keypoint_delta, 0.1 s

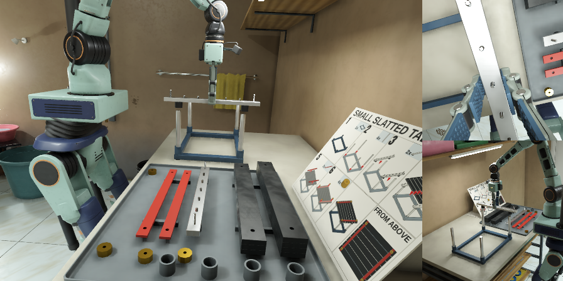R 9 115 937, 1 100 0, -5 0 -100, 27. Base. Camera 362, 1 28 96, 100 -5 0

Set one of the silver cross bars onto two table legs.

R498503512502500489502500512 B500500500
